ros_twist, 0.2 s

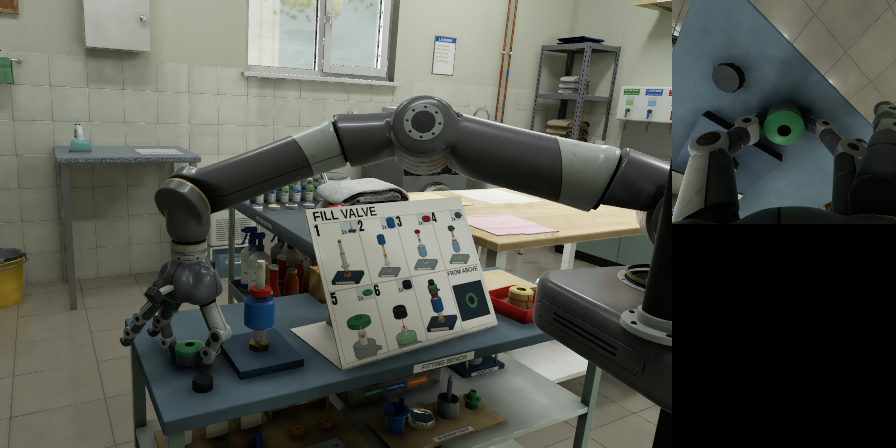R 417 659 805, 0 0 -100, 67 74 0, 43, tips 0 -34 176, 30 117 163, 0 32 178, -30 111 168. Camera -482 702 1259, 92 -31 -23, -31 -95 5

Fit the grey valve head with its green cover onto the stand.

twist: {linear: {x: 0.000, y: 0.001, z: 0.038}, angular: {x: 0.00, y: 0.00, z: 0.00}}
gripper: {position: 0.028}
thumb: {thumb_x: 0.000, thumb_y: 0.005, thumb_z: 0.002}
index: {index_x: 0.000, index_y: -0.022, index_z: 0.019}
middle: {middle_x: 0.000, middle_y: -0.005, middle_z: 0.002}
ring: {ring_x: 0.000, ring_y: -0.014, ring_z: 0.009}
